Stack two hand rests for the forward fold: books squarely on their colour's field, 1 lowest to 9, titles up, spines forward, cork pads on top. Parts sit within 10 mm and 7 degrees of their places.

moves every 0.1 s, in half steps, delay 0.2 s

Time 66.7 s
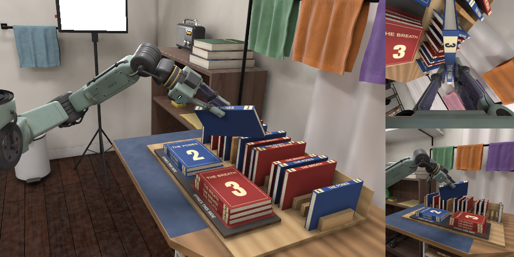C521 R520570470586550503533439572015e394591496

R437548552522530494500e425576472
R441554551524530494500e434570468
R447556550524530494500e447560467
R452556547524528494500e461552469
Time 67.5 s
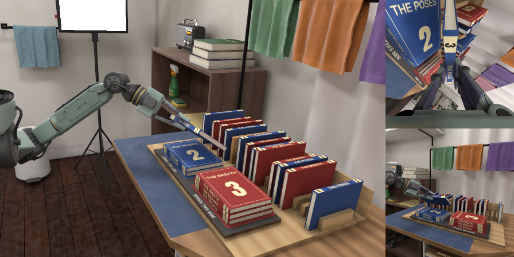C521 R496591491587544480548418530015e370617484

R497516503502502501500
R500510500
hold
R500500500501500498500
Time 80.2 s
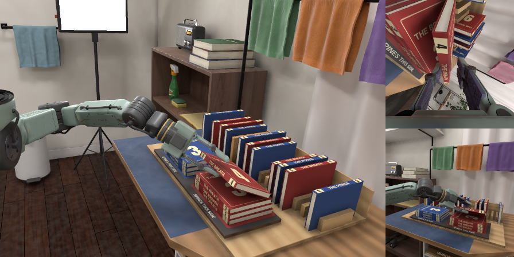C521 R522596436587545478549416524033e394591496

R487526494495500511500
R481534493493500513500
R480536491495500511500
R476530489498500508500
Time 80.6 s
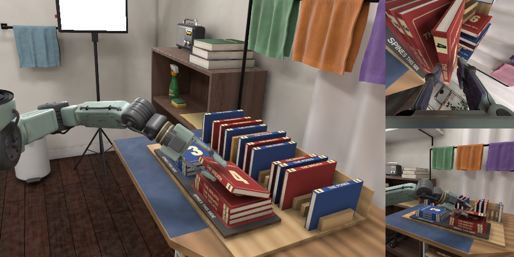C521 R520601435584549476554420526033e393592496

R474520487
R479512484
R490506485
R512500495
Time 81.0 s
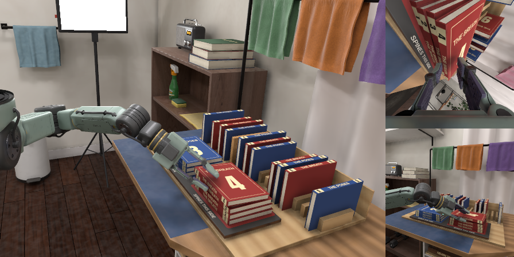C521 R515606433582551476557422527033e390595495

R529494508
R519488507
R498484499498500499500e499484502
R493474504493494502500
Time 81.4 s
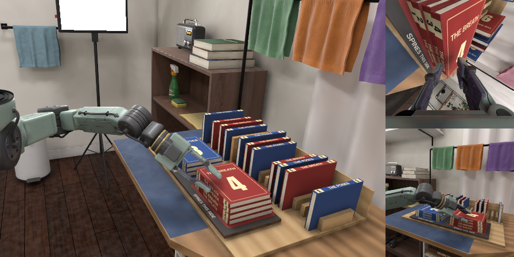C521 R518605433582552476557422527033e394594495

R500468516488486507500
R509466527483478510500
R517464536481474509486
R525464540481470509500
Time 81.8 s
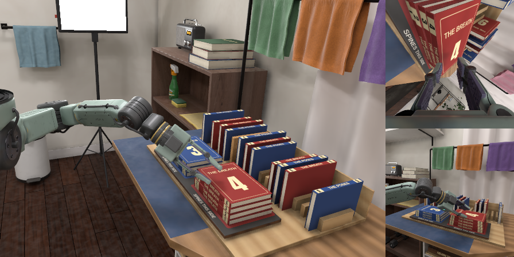C521 R518599436582553479557428539033e395590496

R530464543481468509500
R533468546481468508500
R535470548481466508500
R535474548481466508500e531472500
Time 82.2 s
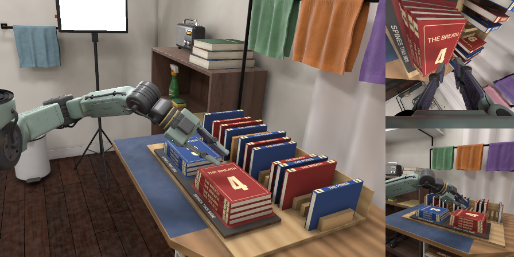C521 R524591445582557490550439561019e401586496

R533478546481466508500
R533480546482466506500
R536484545482466506500
R534486544482466506500
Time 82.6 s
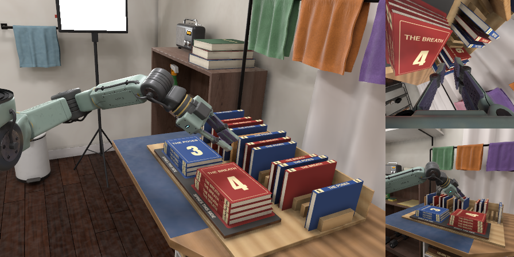C521 R531586455579561502535452580019e409580496

R532488544481466508500e537474493
R531492546481466508500
R531494546482466506500
R531498546480466505500
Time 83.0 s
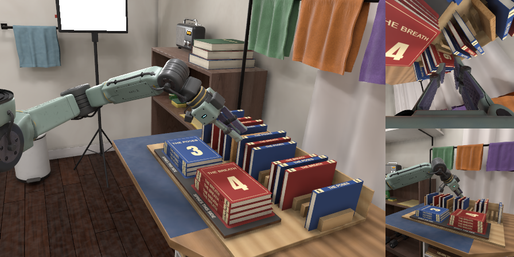C521 R539584465574566512516466593019e417576494

R531500546481468508500
R533502546481468508500
R532504544482468506500e537484485
R529506545482466506500e535482484
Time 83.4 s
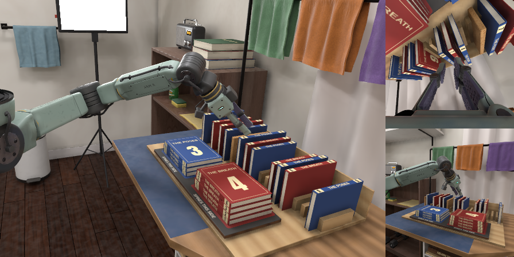C521 R546584475566572519494480598019e426573491

R528506543482466506500
R527506538482466506500
R522508533482468506500
R516506525486474505500
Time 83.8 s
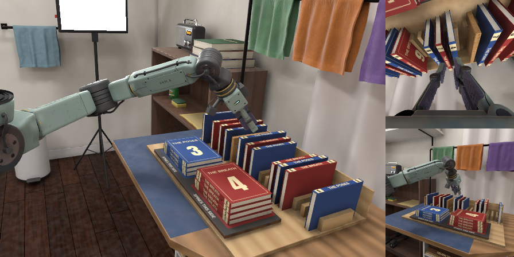C521 R552586484557579524470493595019e434570487

R510504517491482504500
R508506510
R507508506
R505506503
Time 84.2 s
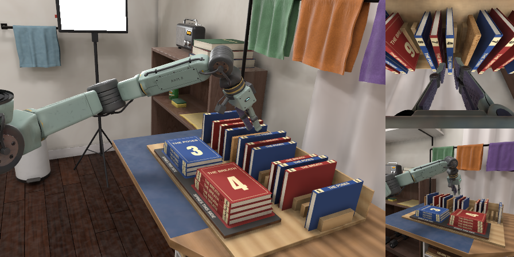C521 R555587488551582525457500590019e440569484

R502502501
hold
hold
R506510502
R513522506
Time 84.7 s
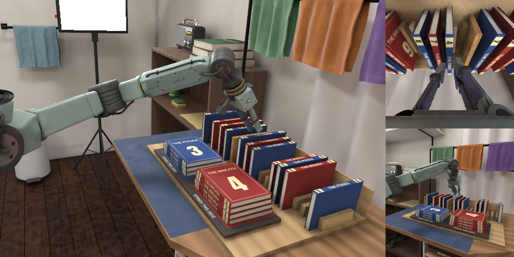C521 R555588489552582525457500590019e440570484

R524538511
R530546512e515514491
R524538511
R514522508
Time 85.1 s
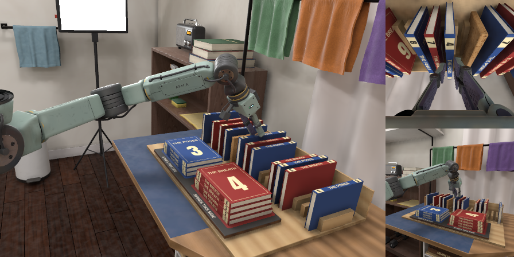C521 R560595491551582525457500590019e443573483

hold
R502502501
R500498500500498500488
hold
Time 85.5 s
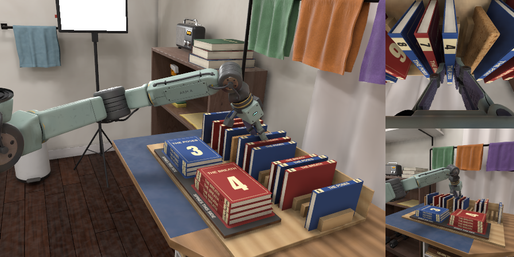C521 R562598492552582525457500590019e444574482

hold
hold
hold
hold
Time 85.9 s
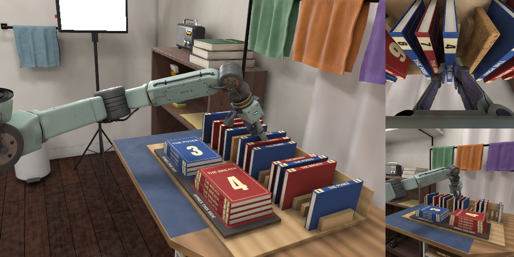C521 R562598492551582525456500590015e444574482

R500498500
R500488500
R498472499
R495450497
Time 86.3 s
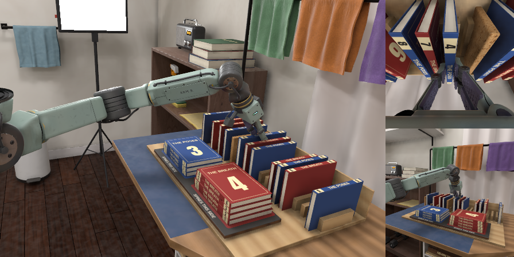C521 R562597492551582525456500590015e444573482

R489432495
R480416491e494456498
R473410487e485452500
R461406482e478452505
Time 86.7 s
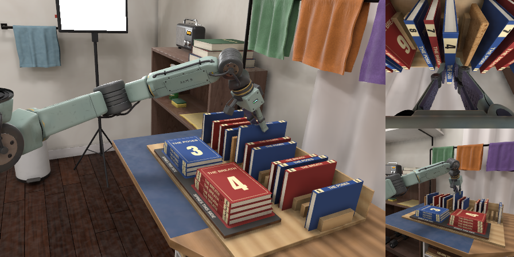C521 R559584490551582525456500590015e444566481

R454408478501502498500e475456508
R453430481505508497500e467472514
R455452490511514497500e462486519
R459474498514520495500e450500526
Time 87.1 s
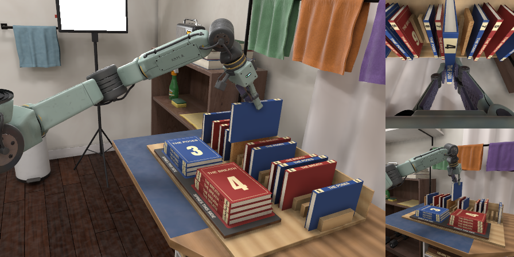C521 R550565486553581525458499591015e439558483

R461486500518526494500e447512529
R462496504520530493500e444524531
R465506507520530493500e445532529
R467510508520530493500e441530526
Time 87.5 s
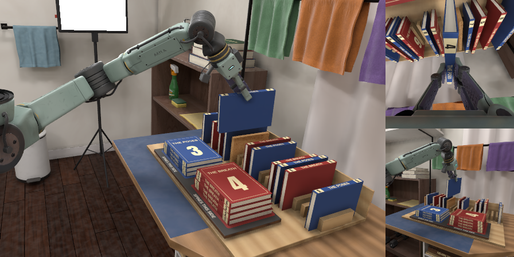C521 R541562486561575526475487596015e427560489

R465510507522530494500
R463510509522530494500
R463512509520530493500
R465512507519528492500
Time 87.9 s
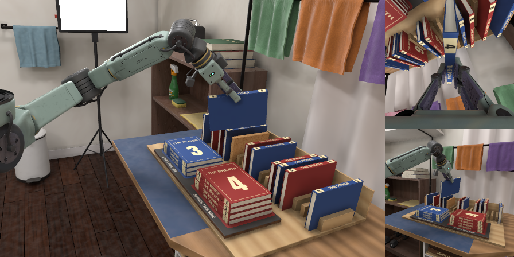C521 R534564488570567523496472596015e415567494

R463512507519528492500
R461510506520528493500
R459510506520528493500
R459512506519528492500e439538503
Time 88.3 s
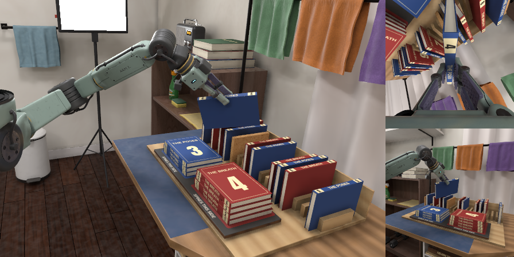C521 R526567489578560516514458590015e402576497

R459516506519528492500
R455518505519528491500
R456518503519528491500
R455522505521530489500
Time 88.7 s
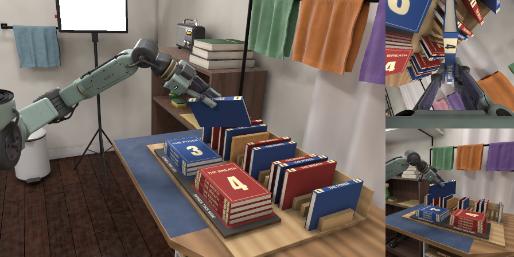C521 R517570490584554507529444578015e390586496

R453526504523532490500
R453532504523530492500
R455536505523530492500
R459542506522530494500
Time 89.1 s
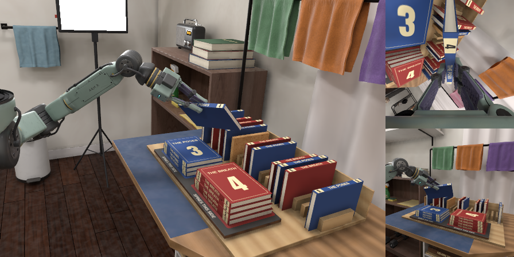C521 R507576491588547496540430560015e379599493

R462546504522530494500e467548475
R464546505524530494500
R470540504522526495500
R479532503517520498500
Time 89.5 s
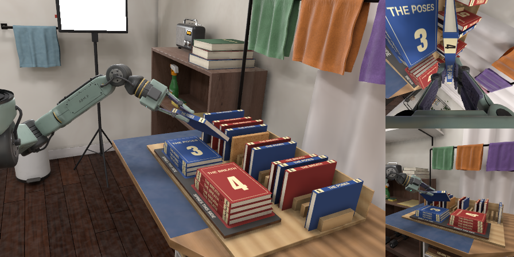C521 R498585492588544484547420537015e372610487

R485522502511514499500
R491518502507508498500
R498516501
R500510500
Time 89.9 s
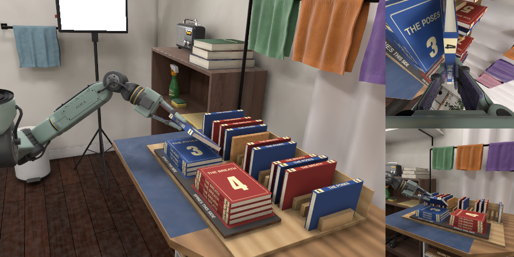C521 R494591493587545478549416524015e370615484

R500502500
hold
hold
R502512501
R502524501500500500518e496512493
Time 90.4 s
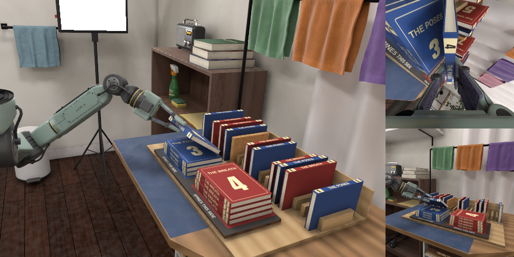C521 R495593493587545478549416524015e370616484

R502520501
hold
hold
hold
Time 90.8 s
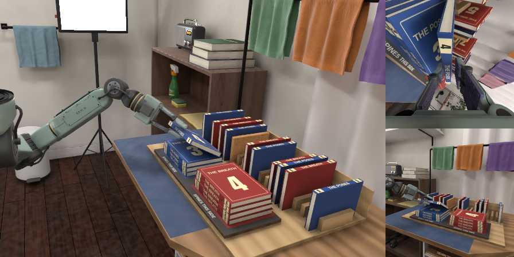C521 R495596493587545478549416524031e370618483

hold
R498502499
R493514496497500505500
R487526493495500511500
R484534492494500513500
